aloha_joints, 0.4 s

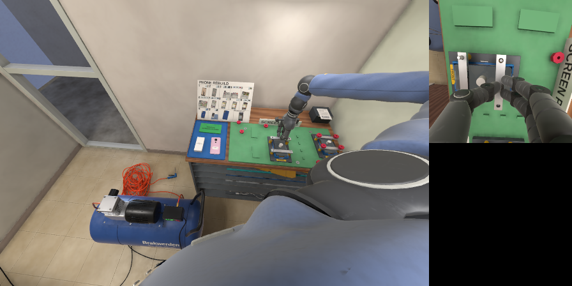R joints 49 88 -75 101 -65 -6 135, 503 -735 99, 0 0 -100, 83 -56 0, 0, tips 0 -10 176, 15 10 178, -15 10 178. Torso joints 931. Base. Head -28 52. Camera 120 -47 879, 54 -28 -79, -47 -88 0
[0.862, 1.532, -1.310, 1.757, -1.131, -0.113, 2.360, 0.00, 0.000, -0.010, 0.176, 0.015, 0.010, 0.178, -0.015, 0.010, 0.178, 0.931, 0.000, 0.000, 0.000, -0.488, 0.907]

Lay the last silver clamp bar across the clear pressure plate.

[0.839, 1.516, -1.321, 1.736, -1.098, -0.121, 2.351, 0.00, 0.000, 0.003, 0.169, 0.015, -0.001, 0.173, -0.015, 0.000, 0.173, 0.931, 0.000, 0.000, 0.000, -0.487, 0.907]
